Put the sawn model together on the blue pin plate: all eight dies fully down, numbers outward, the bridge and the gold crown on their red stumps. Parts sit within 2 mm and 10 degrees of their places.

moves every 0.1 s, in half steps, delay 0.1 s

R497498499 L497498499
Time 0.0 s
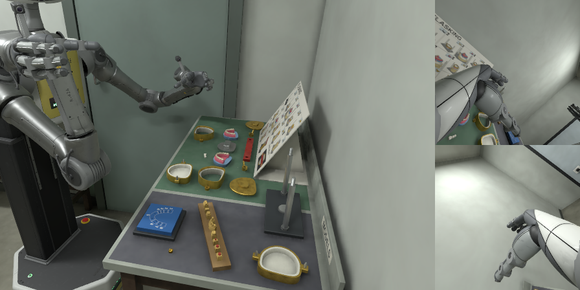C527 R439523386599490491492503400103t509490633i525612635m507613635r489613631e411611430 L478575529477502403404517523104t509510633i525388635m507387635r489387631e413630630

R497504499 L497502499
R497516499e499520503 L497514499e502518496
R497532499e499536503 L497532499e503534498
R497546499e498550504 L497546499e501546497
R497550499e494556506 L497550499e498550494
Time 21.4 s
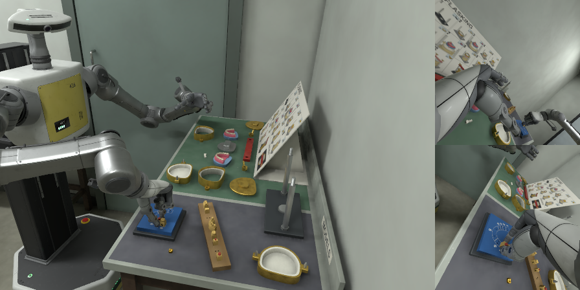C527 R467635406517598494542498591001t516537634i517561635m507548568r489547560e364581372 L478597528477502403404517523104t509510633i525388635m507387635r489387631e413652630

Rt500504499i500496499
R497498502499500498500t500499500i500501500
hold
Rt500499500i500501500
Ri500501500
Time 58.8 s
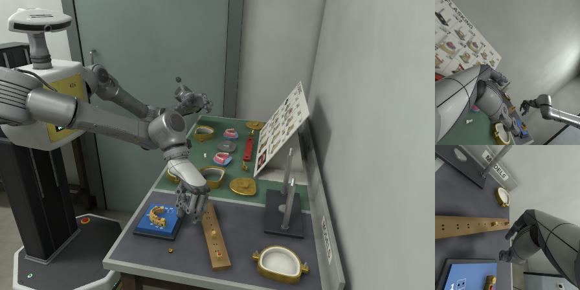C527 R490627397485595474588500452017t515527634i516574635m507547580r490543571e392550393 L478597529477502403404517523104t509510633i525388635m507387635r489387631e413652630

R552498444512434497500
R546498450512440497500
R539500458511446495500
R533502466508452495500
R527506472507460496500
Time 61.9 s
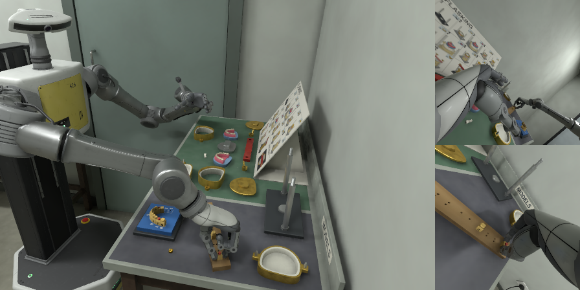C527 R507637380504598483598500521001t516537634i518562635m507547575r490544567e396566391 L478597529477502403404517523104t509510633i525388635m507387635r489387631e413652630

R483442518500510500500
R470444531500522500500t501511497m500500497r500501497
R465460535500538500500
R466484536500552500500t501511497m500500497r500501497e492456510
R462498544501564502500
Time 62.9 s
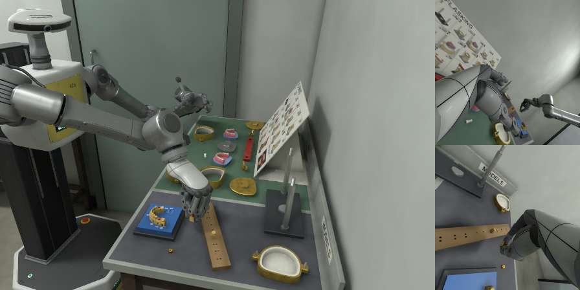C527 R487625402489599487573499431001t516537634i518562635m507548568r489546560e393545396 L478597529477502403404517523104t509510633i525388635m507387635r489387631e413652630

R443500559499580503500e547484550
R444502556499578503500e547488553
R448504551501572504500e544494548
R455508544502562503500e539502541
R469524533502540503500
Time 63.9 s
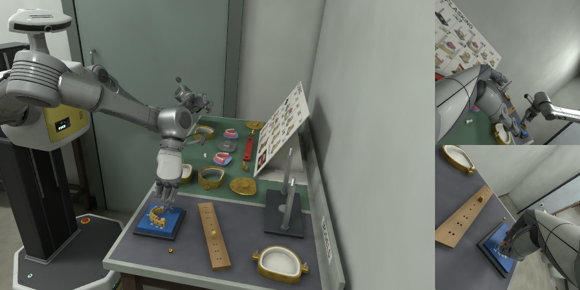C527 R471631418482598499507500400001t516537634i518562635m507548568r489546560e404544408 L478597529477502403404517523104t509510633i525388635m507387635r489387631e413652630

hold
hold
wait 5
R496498501498504501500
R491500501496508501500
R490500499496508501500
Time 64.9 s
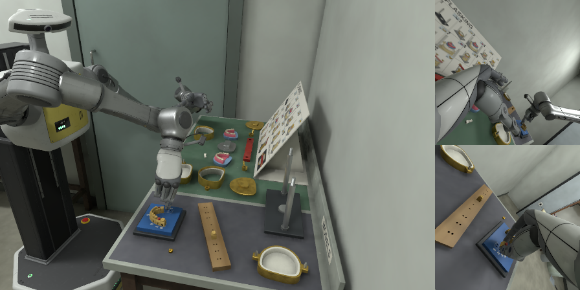C527 R470631418482598498505499400001t516537634i518562635m507548568r489546560e404544408 L478597529477502403404517523104t509510633i525388635m507387635r489387631e413652630

R490502499
R492502498500502500500
R494504499
R497506499
R497508499
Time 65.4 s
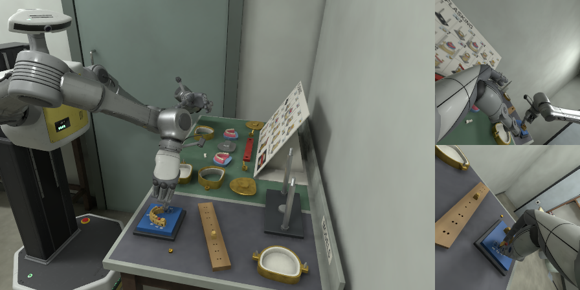C527 R469632418482598497502498400001t516537634i518562635m507548568r489546560e405544408 L478597529477502403404517523104t509510633i525388635m507387635r489387631e413652630

R497510499
R497510499
R497508499
R497504499
hold
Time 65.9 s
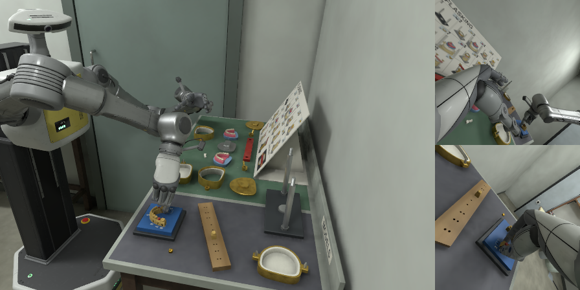C527 R469635418482598497502498400001t516537634i518562635m507548568r489546560e406546408 L478597529477502403404517523104t509510633i525388635m507387635r489387631e413652630

hold
R497500499501500502500t502507498i501494498r500501500
Rt500502500i500499500r500501500
R500498500t500499500i500501500r500499500
Rr500499500
Rt500499500
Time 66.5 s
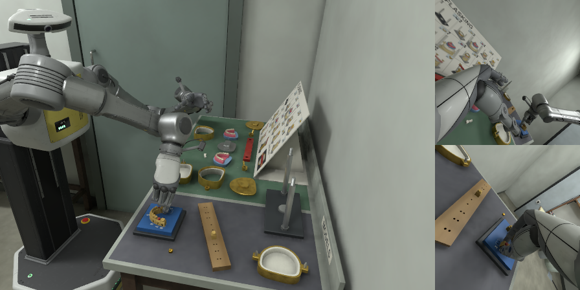C527 R469635418481598498502498400002t516537635i518563636m507548568r489546560e406546409 L478597529477502403404517523104t509510633i525388635m507387635r489387631e413652630

Rt500499500i500501500
Rt499496500i499504500
Rt499495500i499505500
Rt499497500m500500501r500500501
R497494499t500501500i500501500m500499505r500499505
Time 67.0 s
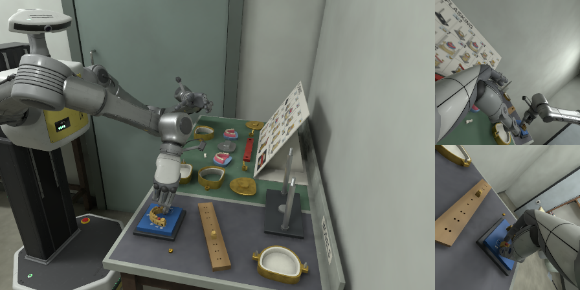C527 R469635418481598498502498400009t515532635i517567635m507548568r489545560e406546409 L478597529477502403404517523104t509510633i525388635m507387635r489387631e413652630

R501474497t500498500i500503500m500499504r501499506
R507454493500496500500t499496500i499505500m500499508r501498507
R520460487500476500500r500499506
R530476480500454500500e488492489
R535490477500440500500i500501500m499500502r500500503e481498479
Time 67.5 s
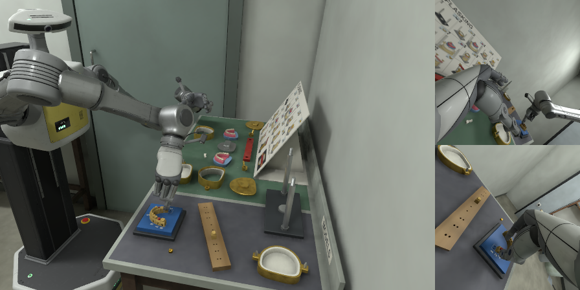C527 R472628417481598496514498401015t515528635i516573636m507547576r489543569e403543407 L478597529477502403404517523104t509510633i525388635m507387635r489387631e413652630

R537496476502432499500m499500502e474506467
R540500474502428499500m500500502e470512462
R543498471502426499500m500500503e470516462
R545498470502426499500e470520462
R545500470502428499500e471522464
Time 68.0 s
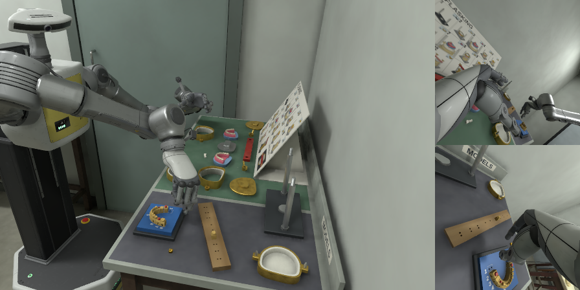C527 R484627409486598486570500429016t515528635i517574636m507546579r489543571e395545398 L478597529477502403404517523104t509510633i525388635m507387635r489387631e413652630

R545500470503428498500e474522467
R545500470503428498500e480524473
R542500470503428498500e486524478
R537500473503428498500e494518487
R534502475503432498500
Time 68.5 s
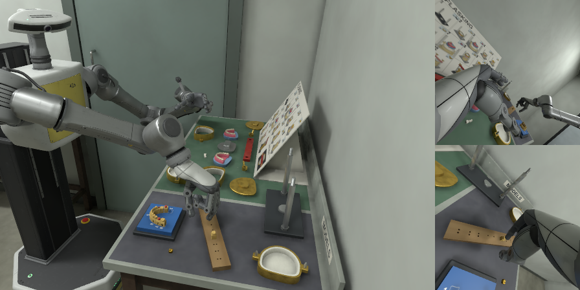C527 R496627402495598482598501481016t515528635i517574636m507546580r489543571e391548393 L478597529477502403404517523104t509510633i525388635m507387635r489387631e413652630

R531506477502444496500
R525518484501466497500
R515530490
R505522497
R500506500
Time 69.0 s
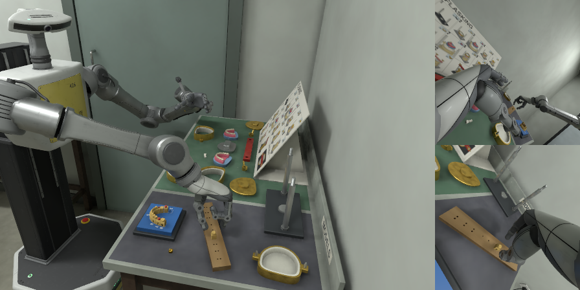C527 R504632397503599483598501521016t515528635i517574636m507546580r489543571e394555392 L478597529477502403404517523104t509510633i525388635m507387635r489387631e413652630

hold
hold
hold
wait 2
R497508502t501503500i500498500
R497516502t501506500i500495500
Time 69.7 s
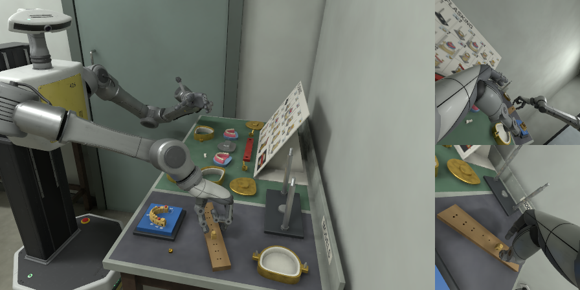C527 R504633397503598483598500521016t515528635i517574636m507546580r489543571e394555392 L478597529477502403404517523104t509510633i525388635m507387635r489387631e413652630

R497520502i500495500
R497518499t501505500i500494500
R497514499t501505500i500494500e508508504
Rt501505500i500494500e506502506
R498500501t501505500i501494500
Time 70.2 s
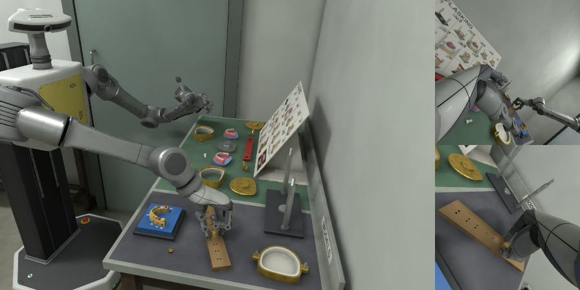C527 R504637397503598483598501521005t516535635i517567636m507547580r489543571e394557392 L478597529477502403404517523104t509510633i525388635m507387635r489387631e413652630

Rt501505500i501494500
Rt500503499i500496499
Rt501507497i501493497m500500498r500501498
Rt501512495i502489495m500500496r500500497
Rt501513496i502489496r500500497
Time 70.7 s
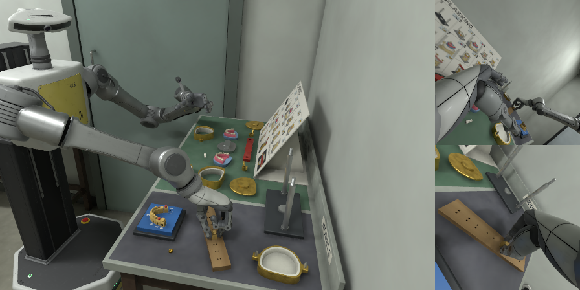C527 R504638397503598483598500521001t516538634i517563636m507547579r489544570e395557392 L478597529477502403404517523104t509510633i525388635m507387635r489387631e413652630

R497498502t501512496m500500496r500500497
Rt501512497m500500497r500500497
R498494501t501511496m500500497r500500497
R498478501t501511497m500500497r500500497
R495458503
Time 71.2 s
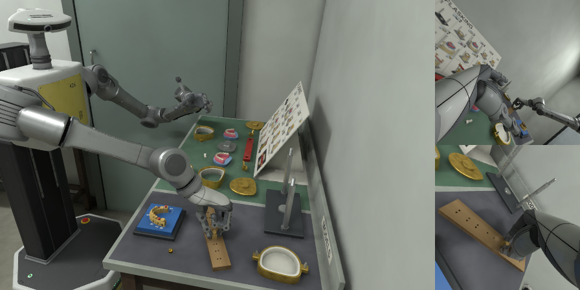C527 R504638397503598483598500521000t517539634i517563636m507547574r489544566e395557392 L478597529477502403404517523104t509510633i525388635m507387635r489387631e413652630

R485444510502506499500t501511497m500500497r500501497
R472442516500516500500
R470460520500538500500t501511496m500500497r500501497
R474482519500558500500e503472515
R473494520500568500500t501511496m500501498r500501499
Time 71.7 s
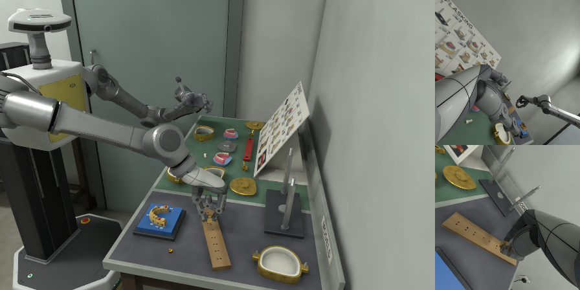C527 R499626400501599483600500507000t517538634i517563636m507547571r489545562e390549391 L478597529477502403404517523104t509510633i525388635m507387635r489387631e413652630

R469496525500572500500
R464498526500572500500t501511497m500501498r500502499
R460498526498572501500e534482537
R459498529499572503500e539480544
R459498529499572503500e540486546
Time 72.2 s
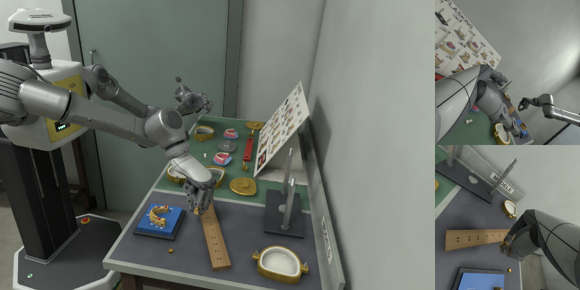C527 R490625407490599486579499439001t517538634i517563636m507548568r489547560e395543399 L478597529477502403404517523104t509510633i525388635m507387635r489387631e413652630

R458500527499570503500e542492546
R460500526499572503500e541494547
R463500524499572503500e544498548
R467502522499570503500e541504545
R467506522501564502500e534508537
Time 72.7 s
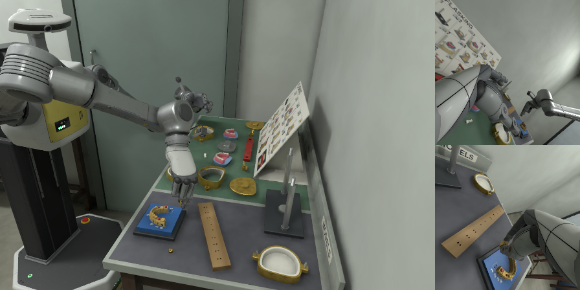C527 R480625413484599494532500405001t517539634i517563636m507548568r489547560e402541408 L478597529477502403404517523104t509510633i525388635m507387635r489387631e413652630

R467512522501554502500e527510530
R474524515501532502500
R485534510
R492526503
R496510501501500502500
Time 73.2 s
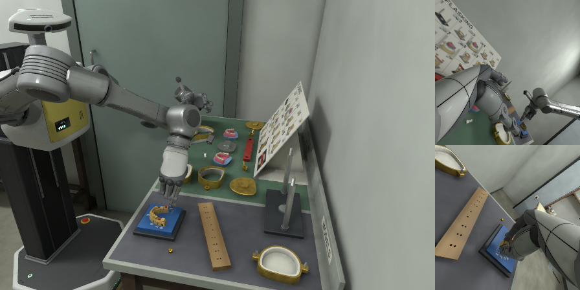C527 R474631418483599501494500400001t517539634i517563636m507548568r489547560e408543413 L478597529477502403404517523104t509510633i525388635m507387635r489387631e413652630

hold
hold
hold
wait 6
R496498501496500501500
R491498501491502501500
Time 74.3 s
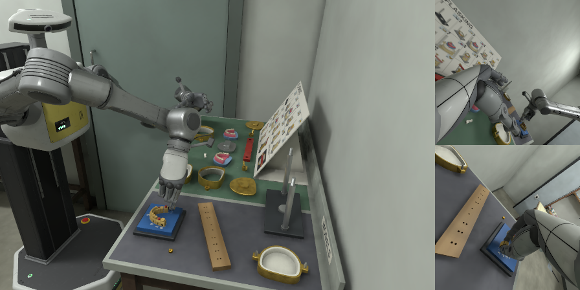C527 R474631418483598501494500400001t517539634i517563636m507548568r489547560e408543413 L478597529477502403404517523104t509510633i525388635m507387635r489387631e413652630

R489500502491502501500
R489502502
R491502501498500501500
R494502499
R497504499
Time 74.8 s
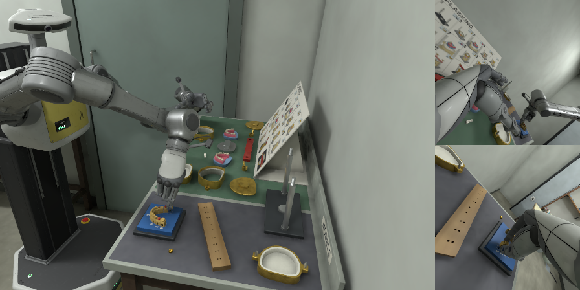C527 R472632419482598496493495400001t517539634i517563636m507548568r489547560e409543414 L478597529477502403404517523104t509510633i525388635m507387635r489387631e413652630

R497508499
R497510499
R497510499
R497508499
R497504499
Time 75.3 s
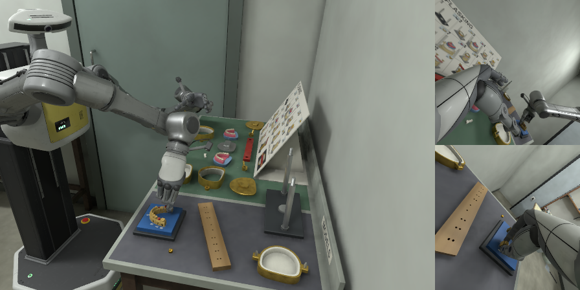C527 R472634419481598496493495400001t517539634i517563636m507548568r489547560e410545414 L478597529477502403404517523104t509510633i525388635m507387635r489387631e413652630

hold
hold
R499498498t501507498i501492498
R499498498501500502500t500502500i500498500
Rt500499500i500501500
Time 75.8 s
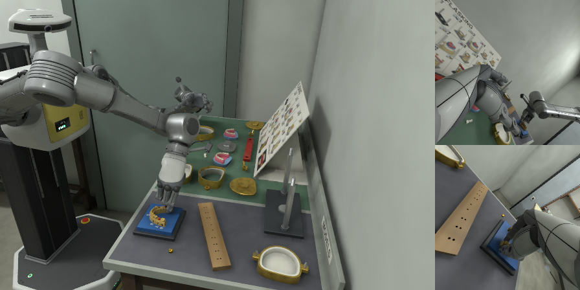C527 R472635419482598496493495400001t517538634i517563636m507548568r489547560e410545414 L478597529477502403404517523104t509510633i525388635m507387635r489387631e413652630

hold
Rt500499499i500501499
Ri500501500
Rt499496500i499504500
Rt499496500i499504500m500499505r500498504
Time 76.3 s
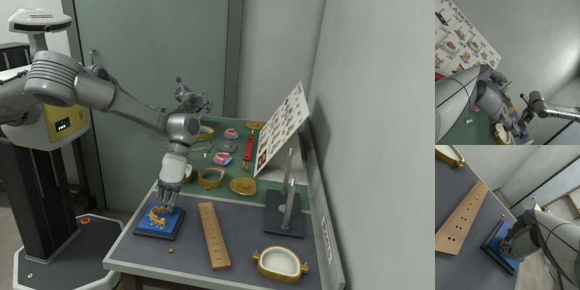C527 R472635419481598496493495400004t516536634i517565636m507548567r489547560e410545414 L478597529477502403404517523104t509510633i525388635m507387635r489387631e413652630

Rm500499504r500497507
R497494499m500499508r500498508
R497478499m500500505r500499506
R497462499r500499504
R497456499m500500502r500499503
